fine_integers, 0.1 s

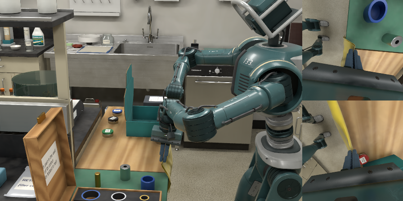R 410 -79 67, 12 -10 -99, 99 -2 12, 2. L 415 130 68, 12 0 -99, 99 -5 12, 2. Base. Camera 330 1457 760, 9 -94 -33, -99 -10 1
40964,-7915,6683,21406,20803,203,222,41451,13012,6838,22133,21014,1336,219,0,0,0

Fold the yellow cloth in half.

45021,-8164,5286,21503,20911,58,11,45509,12763,5540,22244,21115,1190,0,6,2,0
